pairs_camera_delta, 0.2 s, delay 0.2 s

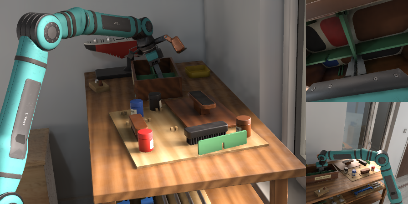R 32 -111 2195, 37 87 33, -9 -32 94, 5. Base. Camera 1472, -7 -94 -33

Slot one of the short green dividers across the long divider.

position x=+1 y=+8 z=+3 rotation rx=-0.1 ry=+0.0 rz=+0.0 grip=-5 | base forward=+0 left=+0 turn_left=+0.0
